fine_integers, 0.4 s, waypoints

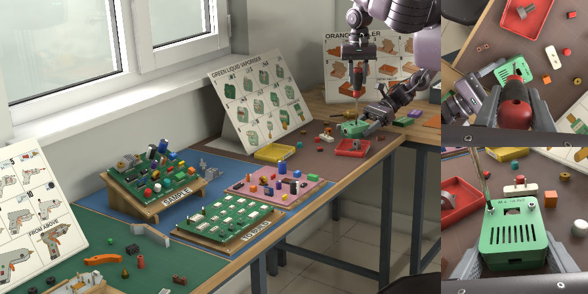R 455 -69 758, 20 87 -45, 97 -23 0, 66. L 435 -31 948, 1 1 -100, 72 70 1, 31. Base. Camera -827 1508 1478, 75 -56 -36, -62 -78 -6
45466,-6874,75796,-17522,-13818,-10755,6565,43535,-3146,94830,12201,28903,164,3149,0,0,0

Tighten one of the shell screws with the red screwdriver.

45477,-6838,75739,-17536,-13798,-10726,5568,43653,-2939,94654,23568,20849,45,2187,-12,4,0
